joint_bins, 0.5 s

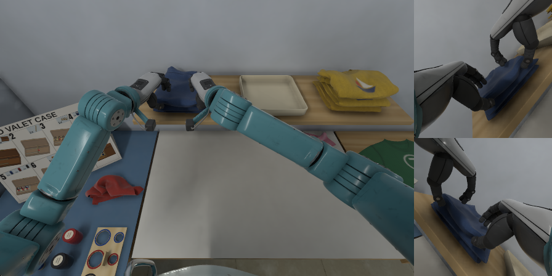R joints 52 14 -62 96 -1 -58 55, 575 32 405, 52 19 -83, 78 28 56, 40, tips 15 19 124, 21 74 125, 4 75 125. L joints 28 21 -23 109 17 -53 15, 575 134 406, 53 -19 -83, -78 28 -56, 40, tips 15 -19 124, 21 -74 125, 4 -75 125. Torso joints 519. Base. Head 0 50. Camera 96 0 772, 65 0 -76, 0 -100 0

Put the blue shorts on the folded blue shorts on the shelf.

124 138 129 154 131 113 125 107 128 128 128 128 128 128 128 128 128 119 135 133 150 130 117 132 107 128 128 128 128 128 128 128 128 128 128 128 128 128 128 128
